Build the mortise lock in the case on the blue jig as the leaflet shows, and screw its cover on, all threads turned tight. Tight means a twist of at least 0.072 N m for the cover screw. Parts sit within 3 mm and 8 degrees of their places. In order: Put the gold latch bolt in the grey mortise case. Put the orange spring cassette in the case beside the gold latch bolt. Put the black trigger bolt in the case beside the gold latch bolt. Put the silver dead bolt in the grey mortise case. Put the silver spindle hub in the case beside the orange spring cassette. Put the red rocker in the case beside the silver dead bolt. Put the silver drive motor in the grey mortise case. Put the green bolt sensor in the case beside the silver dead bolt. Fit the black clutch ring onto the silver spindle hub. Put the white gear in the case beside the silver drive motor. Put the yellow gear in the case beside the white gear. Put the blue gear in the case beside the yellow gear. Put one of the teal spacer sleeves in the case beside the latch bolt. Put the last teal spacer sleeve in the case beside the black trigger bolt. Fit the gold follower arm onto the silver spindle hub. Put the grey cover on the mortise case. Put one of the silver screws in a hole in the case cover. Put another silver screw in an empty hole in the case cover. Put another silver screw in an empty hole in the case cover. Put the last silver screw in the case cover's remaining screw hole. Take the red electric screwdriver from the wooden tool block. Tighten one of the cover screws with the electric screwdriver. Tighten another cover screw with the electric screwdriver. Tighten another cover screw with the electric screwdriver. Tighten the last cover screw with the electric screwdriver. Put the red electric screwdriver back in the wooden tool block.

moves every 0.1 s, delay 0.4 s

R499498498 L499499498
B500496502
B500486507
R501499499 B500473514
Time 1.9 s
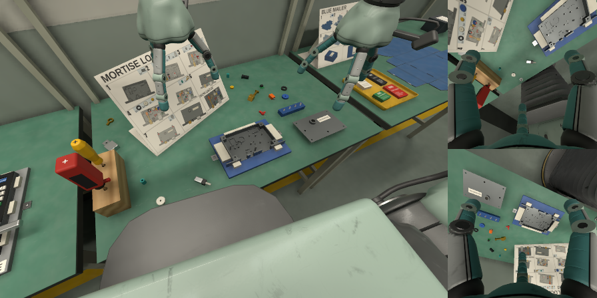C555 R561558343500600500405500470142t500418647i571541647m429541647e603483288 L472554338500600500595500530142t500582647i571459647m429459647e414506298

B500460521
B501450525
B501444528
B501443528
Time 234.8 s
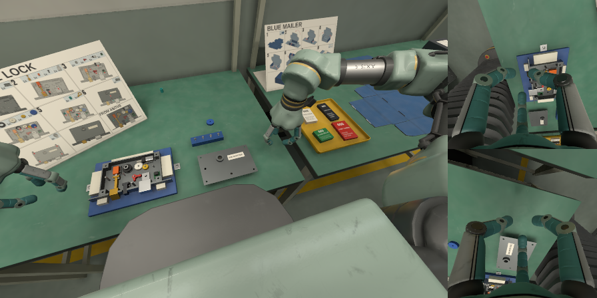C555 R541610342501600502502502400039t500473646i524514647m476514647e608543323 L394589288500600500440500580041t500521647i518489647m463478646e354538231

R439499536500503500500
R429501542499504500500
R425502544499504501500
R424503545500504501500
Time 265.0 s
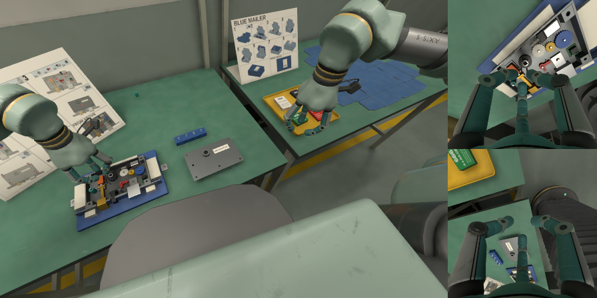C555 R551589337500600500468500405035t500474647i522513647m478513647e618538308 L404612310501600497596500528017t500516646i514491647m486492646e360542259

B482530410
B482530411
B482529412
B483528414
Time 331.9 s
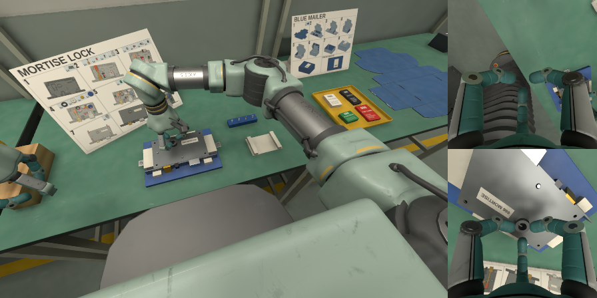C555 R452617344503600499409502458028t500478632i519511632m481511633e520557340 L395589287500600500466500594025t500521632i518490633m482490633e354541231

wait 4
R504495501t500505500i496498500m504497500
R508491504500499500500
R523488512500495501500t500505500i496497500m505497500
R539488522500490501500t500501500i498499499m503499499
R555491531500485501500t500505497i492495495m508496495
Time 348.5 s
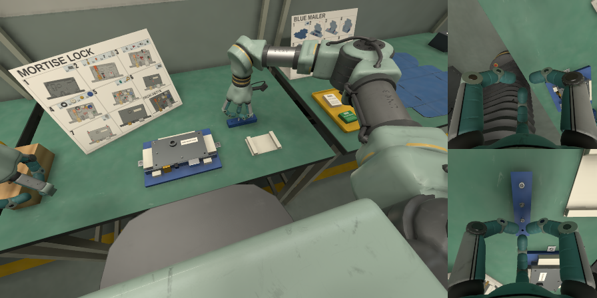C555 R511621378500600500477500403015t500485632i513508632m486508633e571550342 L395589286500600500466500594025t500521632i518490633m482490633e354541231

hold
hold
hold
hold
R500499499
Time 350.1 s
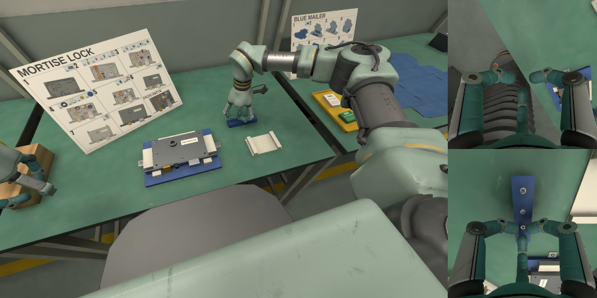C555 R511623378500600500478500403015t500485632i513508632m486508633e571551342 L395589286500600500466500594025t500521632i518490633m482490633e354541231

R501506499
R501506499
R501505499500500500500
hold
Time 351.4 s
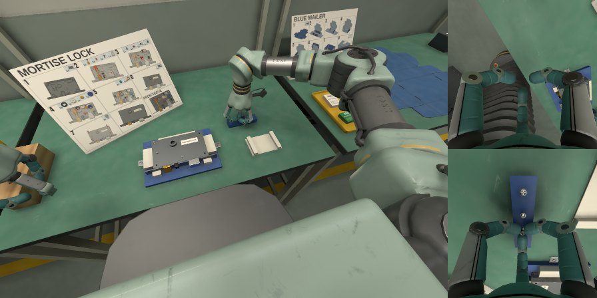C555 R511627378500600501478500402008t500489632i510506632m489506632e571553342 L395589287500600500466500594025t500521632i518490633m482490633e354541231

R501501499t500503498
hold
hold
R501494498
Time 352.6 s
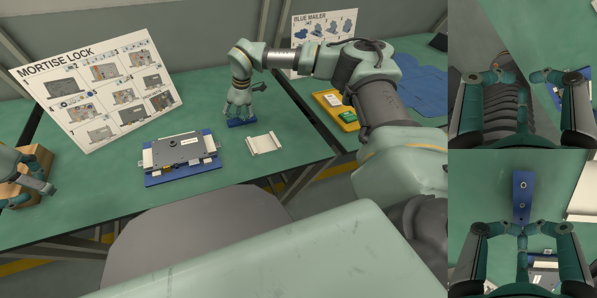C555 R510618376500600501488501401005t500490631i509505631m491505631e571549342 L395589286500600500466500594025t500521632i518490633m482490633e354541230

R447501424499451500500
R453507432499458500500
R462513443499467500500
R475516462499479500500
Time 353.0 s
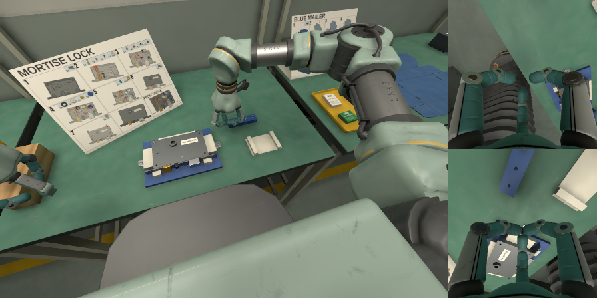C555 R494612355500600501539501408005t500490631i509505631m491505631e563542344 L395589286500600500466500594025t500521632i518490633m482490633e354541231

R487515479
hold
R500504497500499501500
hold
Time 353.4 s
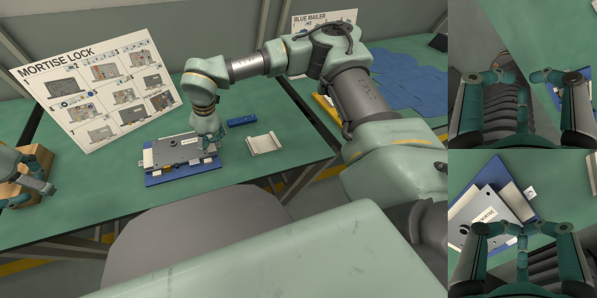C555 R481615336500600500571500429005t500490631i509505631m491505631e550543346 L395589287500600500466500594025t500521632i518490633m482490633e354541231

hold
hold
R501499499
hold
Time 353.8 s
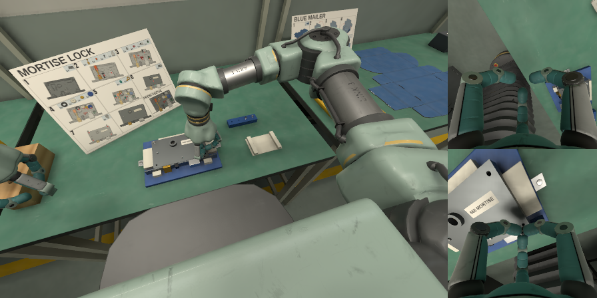C555 R480618334500600500574500432005t500490631i509505631m491505631e548545345 L395589287500600500466500594025t500521632i518490633m482490633e354541231

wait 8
R502500499
R502502499
R502504499t500502499i497497498m503497498
R502505500
R502505500
R502504500
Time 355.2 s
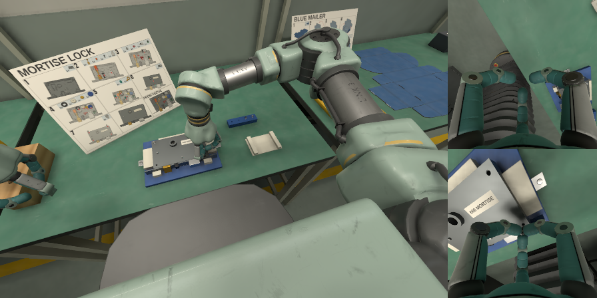C555 R480618334499600500573500432005t500490631i509505631m491505631e548545346 L395589287500600500466500594025t500521632i518490633m482490633e354541231

R501503499
R501502499
hold
R501501500
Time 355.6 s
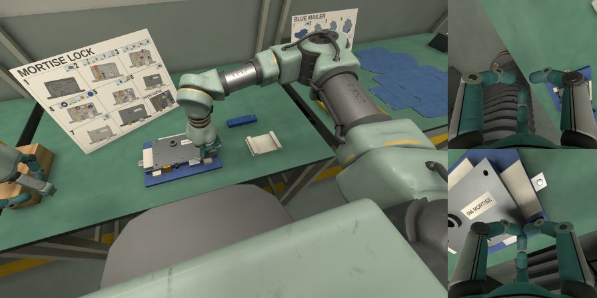C555 R480620334500600500573500432005t500490632i510505632m491504631e549546346 L395589287500600500466500594025t500521632i518490633m482490633e354541231

hold
R501501500
R501501499
R501501499m503499499
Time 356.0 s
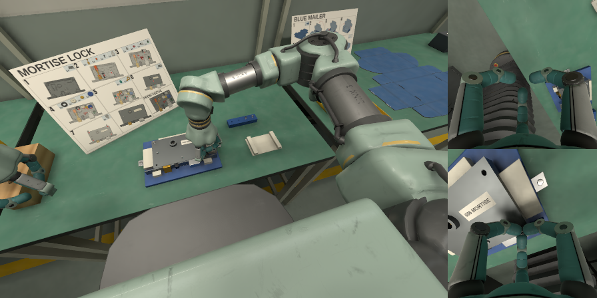C555 R480621334499600500573500432005t500490632i510505632m491504631e549547346 L395589287500600500466500594025t500521632i518490633m482490633e354541231

R501501499
R501499499
hold
hold
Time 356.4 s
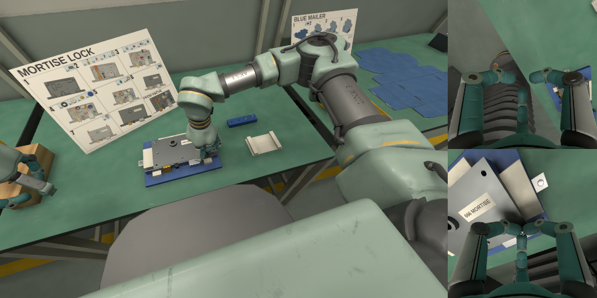C555 R480621334499600500573500432005t500490632i510504632m491504631e549547346 L395589287500600500466500594025t500521632i518490633m482490633e354541231

hold
hold
hold
hold
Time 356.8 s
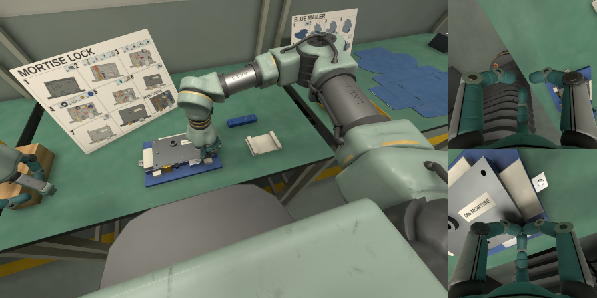C555 R480621334499600500573500432005t500490632i510504632m491505632e548547346 L395589287500600500466500594025t500521632i518490633m482490633e354541231

R502498499
R502497500
hold
R502498501
hold
R501500500
hold
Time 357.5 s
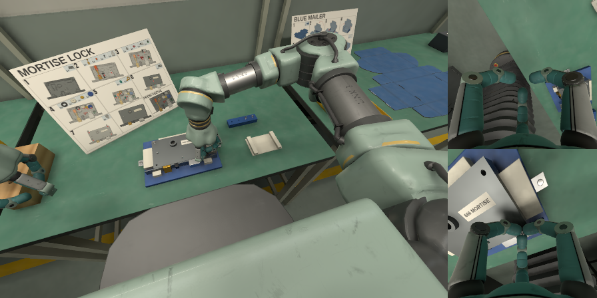C555 R480621334500600500573500432005t500490632i510504632m491505632e549547346 L395589287500600500466500594025t500521632i518490633m482490633e354541231

R501501500
R501501500
R501501500
R501502499
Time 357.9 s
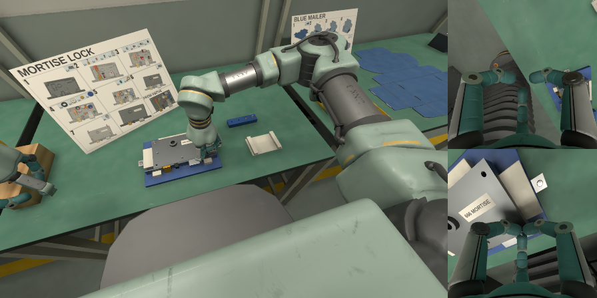C555 R480621334499600500573500432005t500490632i510504632m491505632e549547346 L395589287500600500466500594025t500521632i518490633m482490633e354541231

hold
R501499499
Ri496499498m504499498
hold
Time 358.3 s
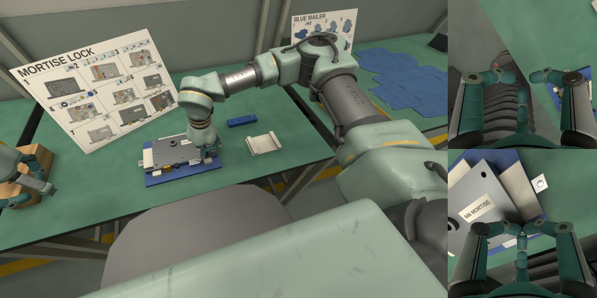C555 R480621335499600500573500432005t500490632i510504632m491505632e549547346 L395589287500600500466500594025t500521632i518490633m482490633e354541231

hold
hold
hold
hold
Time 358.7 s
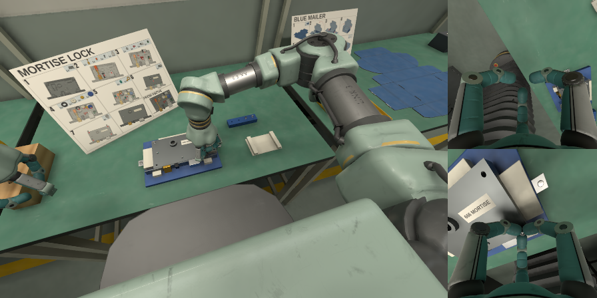C555 R480621335499600500573500432005t500490632i510504631m491505632e549547346 L395589287500600500466500594025t500521632i518490633m482490633e354541231

R502498499
R502497499
hold
R501498500
hold
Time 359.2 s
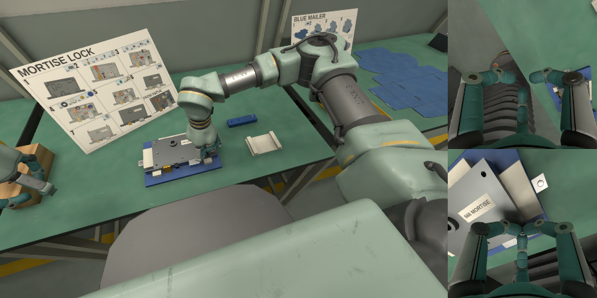C555 R480621334500600500573500432005t500490632i509505631m491505632e549547346 L395589287500600500467500594025t500521632i518490633m482490633e354541231

hold
R501500500
R501501499
hold
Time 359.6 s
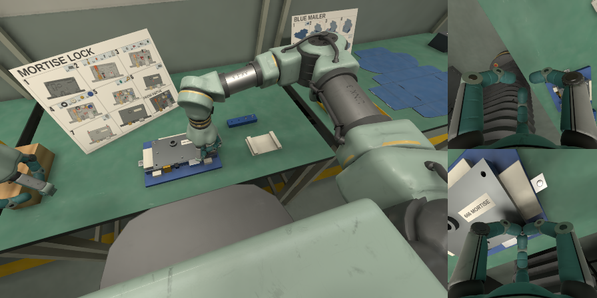C555 R481621335500600500573500432005t500490632i509505632m491505632e549547346 L395589287500600500466500594025t500521632i518490633m482490633e354541231

R501501499
R501501499i496499498m504498497
R501502500
R501503500
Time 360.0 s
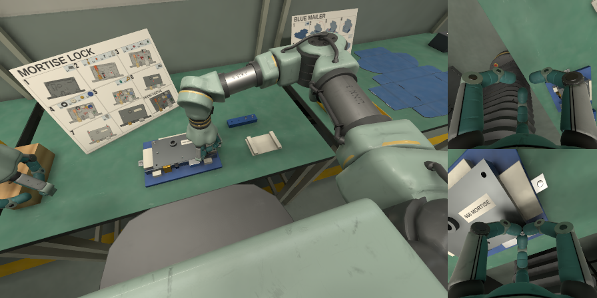C555 R480621335499600500573500432005t500490632i509505632m491505632e549547346 L395589287500600500466500594025t500521632i518490633m482490633e354541231

R501498499
R501498499
hold
hold
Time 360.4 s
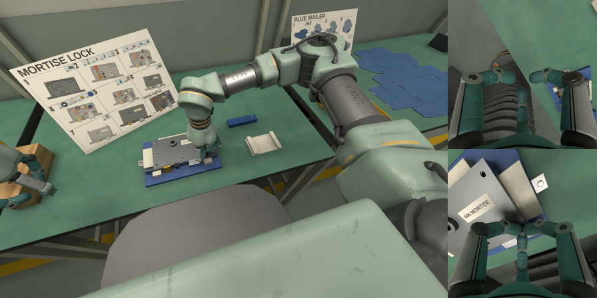C555 R480622335499600500573501432005t500490631i509505632m491505631e549547346 L395589287500600500466500594025t500521632i518490633m482490633e354541231

hold
hold
R502498499
R502497499
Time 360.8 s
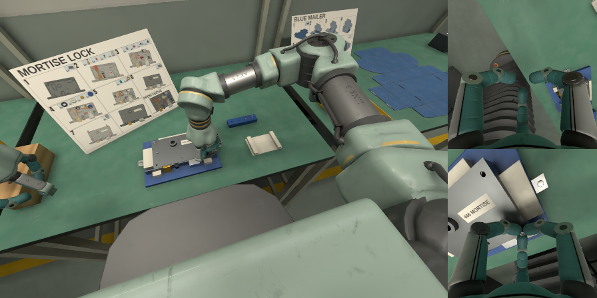C555 R480622335500600500573500432005t500490632i509505632m491505631e549547346 L395589287500600500466500594025t500521632i518490633m482490633e354541231

hold
R501498499
hold
hold
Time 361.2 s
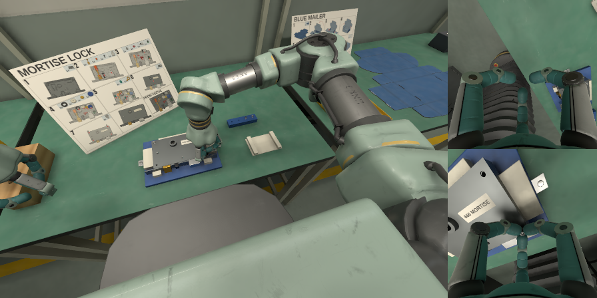C555 R480621335499600500573500432005t500490632i509505632m491505631e549547346 L395589287500600500467500594025t500521632i518490633m482490633e354541231

R501500499
hold
R501501499
hold
R501501499
R501501499t500502499i497497497m503498498
R501501499
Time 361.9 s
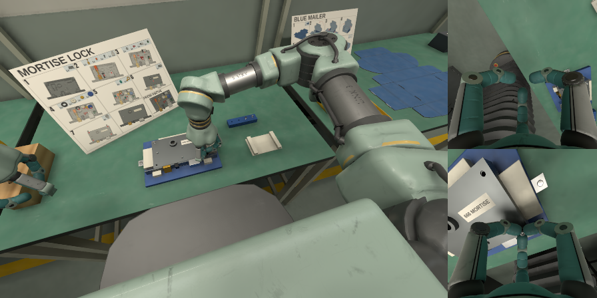C555 R480621334499600500573500432005t500490632i509505632m491505631e549547346 L395589287500600500466500594025t500521632i518490633m482490633e354541231

R501502499
R501502499
R501503499
hold
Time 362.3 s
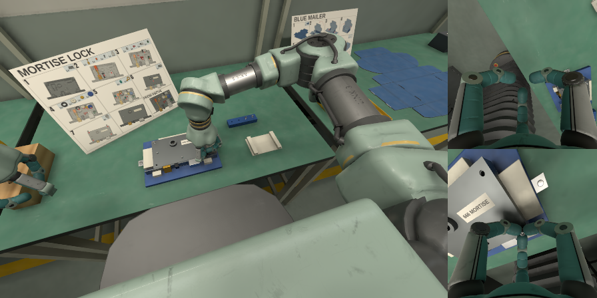C555 R480622334499600500573500432005t500490632i509505632m491505631e549548346 L395589287500600500466500594025t500521632i518490633m482490633e354541231

R501499499
hold
hold
hold
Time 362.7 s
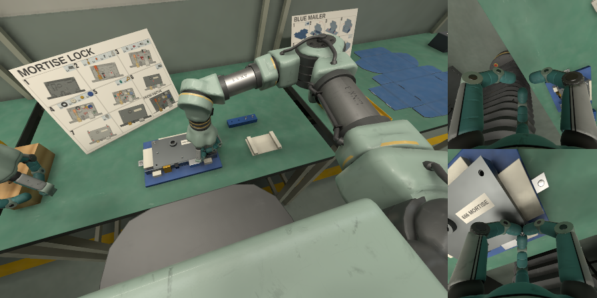C555 R480623334499600500573501432005t500490632i510504631m491505631e549548346 L395589287500600500466500594025t500521632i518490633m482490633e354541231

hold
hold
Ri497499499m502499499
R502499500t500501500i499500500m501500500
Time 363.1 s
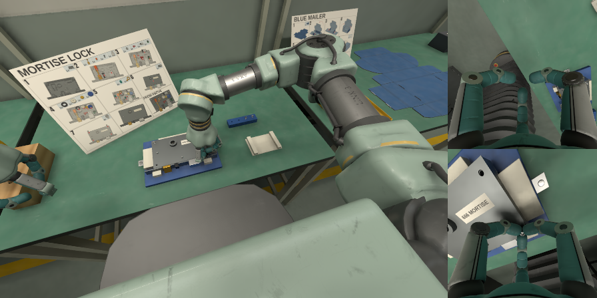C555 R480623334499600500573500432005t500490632i510504631m491505631e548548346 L395589287500600500466500594025t500521632i518490633m482490633e354541231

Rt500499500i501500500m499500500
R502499500t500498500i501500500m499500500
hold
R501497499
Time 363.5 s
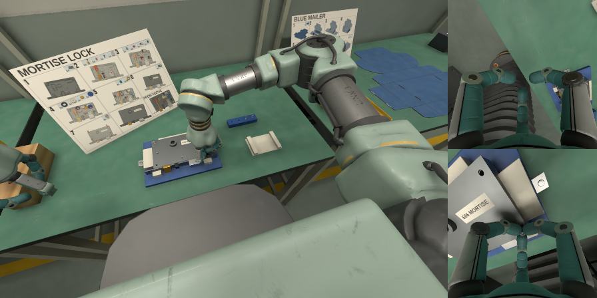C555 R480622334499600500573500432005t500490632i510504631m491505631e548548346 L395589287500600500466500594025t500521632i518490633m482490633e354541231

R501494499
R501488499
R501483499
R501480500
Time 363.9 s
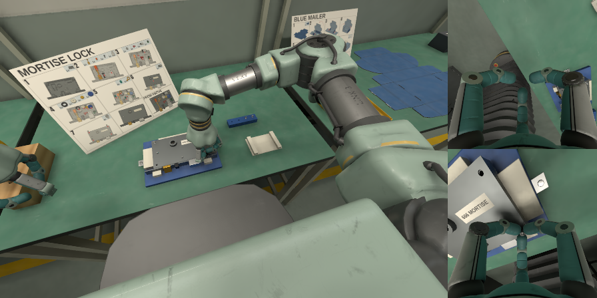C555 R481622334499600500573500432008t500488632i511505632m489505632e549548346 L395589287500600500466500594025t500521632i518490633m482490633e354541231

R501481500
R501486499
hold
hold
